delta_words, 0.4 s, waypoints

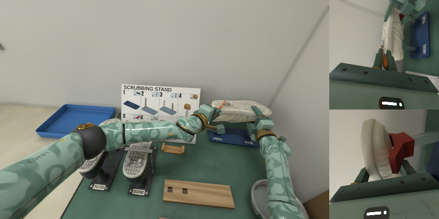R 425 450 511, 6 0 100, -1 100 0, 73. L 224 383 449, 75 21 63, -12 98 -17, 10. Base. Head 8 39. Camera 1428, 0 63 78, 100 0 0

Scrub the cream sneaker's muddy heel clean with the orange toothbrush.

R left 1 down 1 tipright 1 close 2 L left 15 down 5 near 21 tipnear 2 tipleft 1 close 10 B500500500 E497500
